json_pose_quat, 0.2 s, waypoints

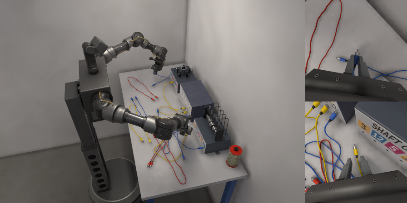R 596 -252 63, 29 35 -89, 77 -64 0, 26. L 559 472 108, -18 31 -93, 87 49 0, 13. Base. Camera 145 -1315 1413, 15 73 -67, 97 -24 -4
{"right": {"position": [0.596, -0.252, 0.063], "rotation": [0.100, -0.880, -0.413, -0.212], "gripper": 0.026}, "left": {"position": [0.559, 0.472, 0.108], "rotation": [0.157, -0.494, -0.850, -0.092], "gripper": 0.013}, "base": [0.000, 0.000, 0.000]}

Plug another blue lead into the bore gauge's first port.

{"right": {"position": [0.596, -0.252, 0.062]}, "left": {"position": [0.565, 0.473, 0.108], "rotation": [0.148, -0.566, -0.804, -0.105], "gripper": 0.000}}
